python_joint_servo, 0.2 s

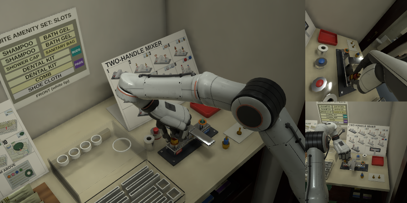R joints -13 36 76 -64 121 101, 614 25 85, -1 0 -100, -61 -79 0, 8, tips 21 45 176, 22 87 178, 10 62 96, -14 57 86, -30 57 77. Torso joints 408. Base. Camera -11 595 964, 61 -47 -64, -64 -76 -6
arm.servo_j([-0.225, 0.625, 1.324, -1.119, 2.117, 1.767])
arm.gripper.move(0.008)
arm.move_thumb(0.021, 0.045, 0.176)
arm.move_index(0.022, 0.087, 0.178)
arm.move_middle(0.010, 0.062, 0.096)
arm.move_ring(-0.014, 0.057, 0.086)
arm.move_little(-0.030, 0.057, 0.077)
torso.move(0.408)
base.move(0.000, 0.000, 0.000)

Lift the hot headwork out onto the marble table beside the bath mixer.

arm.servo_j([-0.278, 0.473, 1.560, -1.117, 1.765, 1.667])
arm.gripper.move(0.000)
arm.move_thumb(0.023, 0.065, 0.171)
arm.move_index(0.025, 0.068, 0.172)
arm.move_middle(0.009, 0.062, 0.093)
arm.move_ring(-0.014, 0.058, 0.083)
arm.move_little(-0.030, 0.058, 0.075)
